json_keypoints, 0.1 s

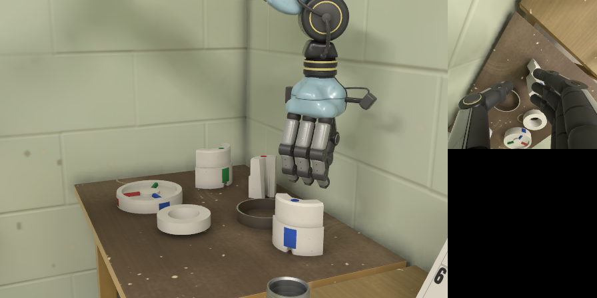R 743 -422 931, 0 1 -100, -99 -11 -1, 37, tips 0 -31 176, 30 29 178, 0 29 178, -30 29 178. Camera -85 -903 1206, 74 63 -24, 65 -76 0
{"arm": {"points": [742.7, -423.1, 1050.9, 771.5, -418.9, 931.1, 714.9, -425.4, 930.8], "thumb": [0.0, -31.1, 175.5], "index": [30.3, 29.2, 177.8], "middle": [0.0, 29.1, 177.8], "ring": [-30.3, 29.1, 177.8]}}

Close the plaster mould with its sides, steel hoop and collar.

{"arm": {"points": [741.9, -422.5, 1050.9, 771.1, -418.4, 931.1, 714.2, -425.2, 930.7], "thumb": [0.0, -31.6, 175.6], "index": [30.3, 29.5, 177.9], "middle": [0.0, 29.5, 177.9], "ring": [-30.3, 29.5, 177.9]}}
